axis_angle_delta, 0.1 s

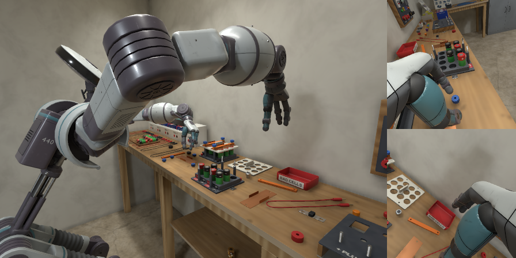R 583 -636 312, 0 0 -100, 100 0 0, 119, tips 21 -14 152, 30 130 154, 6 130 155. L 636 -101 108, -36 -5 -93, 5 100 -7, 22, tips 22 -29 153, 23 -87 154, 9 -54 92. Base. Camera -193 -966 464, 70 69 -20, 70 -72 -3

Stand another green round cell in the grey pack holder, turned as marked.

right position: 0.0 0.0 0.0; rotation: -0.66 0.71 -0.25 0.2
left position: 1.3 6.1 -0.1; rotation: -0.15 -0.99 0.00 5.2; gripper: 2.2; thumb: 0.0 0.0 0.0; index: 0.0 0.0 0.0; middle: 0.0 0.0 0.0
